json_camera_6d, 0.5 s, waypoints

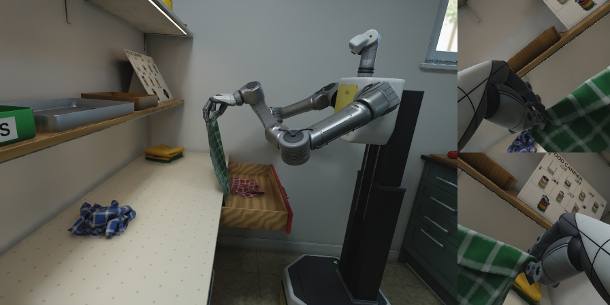R -77 -219 1402, -51 81 29, -85 -53 -1, 0, tips 18 46 133, 25 57 136, 6 56 135, -11 51 131. L -89 -148 1138, -51 82 24, 86 50 10, 0, tips 18 -45 134, 26 -57 136, 7 -56 136, -11 -51 131. Base. Camera 1313, 7 -96 -26
{"right": {"position": [-0.077, -0.219, 1.402], "rotation": [-0.145, 0.252, -0.957, -0.848, -0.530, -0.011], "gripper": 0.000, "thumb": [0.018, 0.046, 0.133], "index": [0.025, 0.057, 0.136], "middle": [0.006, 0.056, 0.135], "ring": [-0.011, 0.051, 0.131]}, "left": {"position": [-0.089, -0.148, 1.138], "rotation": [0.041, -0.257, 0.965, 0.858, 0.504, 0.098], "gripper": 0.000, "thumb": [0.018, -0.045, 0.134], "index": [0.026, -0.057, 0.136], "middle": [0.007, -0.056, 0.136], "ring": [-0.011, -0.051, 0.131]}, "base": [0.000, 0.000, 0.000]}

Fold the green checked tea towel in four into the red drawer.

{"right": {"position": [-0.071, -0.222, 1.401], "rotation": [-0.145, 0.251, -0.957, -0.846, -0.533, -0.011], "gripper": 0.000, "thumb": [0.022, 0.078, 0.115], "index": [0.020, 0.034, 0.124], "middle": [0.005, 0.046, 0.129], "ring": [-0.011, 0.051, 0.131]}, "left": {"position": [-0.083, -0.151, 1.137], "rotation": [0.042, -0.257, 0.966, 0.856, 0.508, 0.098], "gripper": 0.000, "thumb": [0.019, -0.054, 0.131], "index": [0.024, -0.051, 0.133], "middle": [0.007, -0.054, 0.134], "ring": [-0.011, -0.051, 0.131]}, "base": [0.023, 0.003, 0.000]}
